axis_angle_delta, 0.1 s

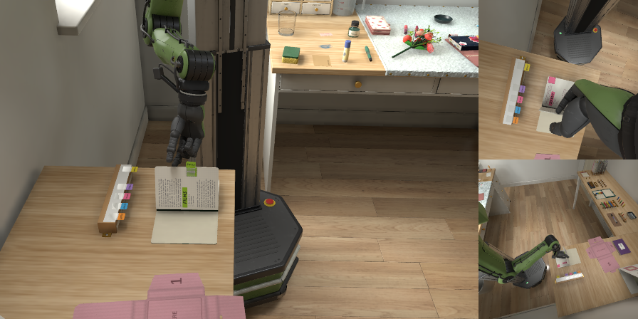R 409 -310 131, 61 -55 -57, -43 38 -82, 12, tips 15 28 125, 15 66 125, 6 44 74, -10 40 66. Base. Camera 1324 -504 827, -75 29 -60, 34 94 3

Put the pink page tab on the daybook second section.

position: 4.0 -1.4 0.1; rotation: -0.43 -0.18 0.89 6.8; gripper: 1.2; thumb: 0.0 0.0 0.0; index: 0.1 0.0 0.0; middle: 0.0 0.0 0.0; ring: 0.0 0.0 0.0
base: 0.0 0.0 0.0
